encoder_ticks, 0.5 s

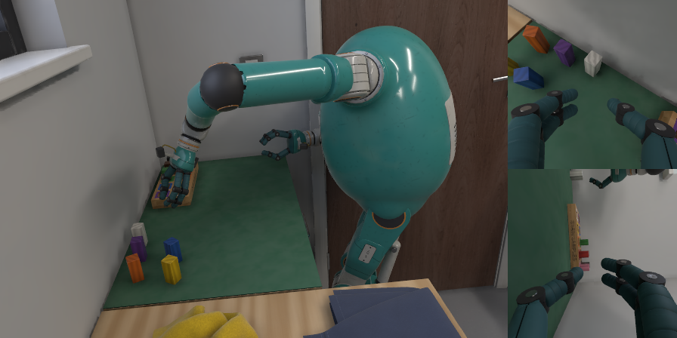R joints -12 12 -23 121 74 -20 -69, 367 -29 888, 75 66 2, -2 -1 100, 23, tips 0 -20 146, 12 19 147, -12 20 147. L joints 87 80 -96 113 -123 77 29, 472 421 908, 31 46 -84, 84 -55 1, 38, tips 0 28 146, 12 -27 146, -12 -27 147. Torso joints 483. Base. Camera -184 1209 1415, 40 -82 -41, -91 -40 -10
1906,2180,1787,3429,2885,1818,1262,23,0,-20,146,12,19,147,-12,20,147,3034,2957,953,3338,648,2925,2379,38,0,28,146,12,-27,146,-12,-27,147,483,0,0,2048

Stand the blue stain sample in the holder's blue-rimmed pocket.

1906,2179,1787,3429,2884,1818,1263,23,0,-21,146,12,20,147,-12,20,147,2978,3107,949,3378,645,2898,2408,38,0,29,146,12,-27,146,-12,-26,147,483,0,0,2048
